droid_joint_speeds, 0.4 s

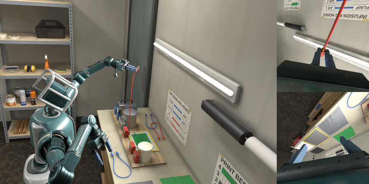R joints 157 78 -111 136 -78 112 -94, 306 -344 326, 39 -27 -88, 56 83 -1, 110. L joints 136 45 -95 75 108 -42 8, 598 194 628, 85 -51 -14, 52 86 -1, 15. Torso joints 384. Base. Camera 133 -1362 1137, 28 88 -39, 96 -28 7

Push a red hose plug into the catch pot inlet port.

[0.00, 0.00, 0.00, 0.00, 0.00, 0.00, 0.00, 0.00, -0.08, -0.47, -0.19, -0.55, -0.14, 0.16, 0.14, 1.00, 0.000, 0.000, 0.000, 0.000]
